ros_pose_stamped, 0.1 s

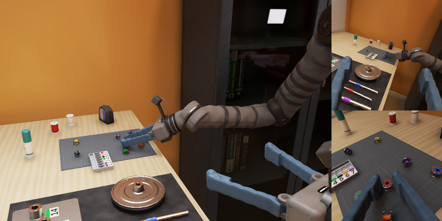R 626 -428 21, 85 -31 -44, -34 -94 0, 20. L 434 96 219, 42 -90 -7, -90 -43 7, 124. Camera 631 529 493, -13 -93 -36, -99 14 0
right_pose: {position: {x: 0.6261, y: -0.4279, z: 0.0208}, orientation: {x: 0.835, y: -0.148, z: 0.522, w: 0.091}}
right_gripper: {position: 0.0203}
left_pose: {position: {x: 0.4338, y: 0.0957, z: 0.2189}, orientation: {x: 0.631, y: -0.370, z: 0.562, w: 0.387}}
left_gripper: {position: 0.1240}

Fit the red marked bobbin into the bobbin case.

right_gripper: {position: 0.0137}
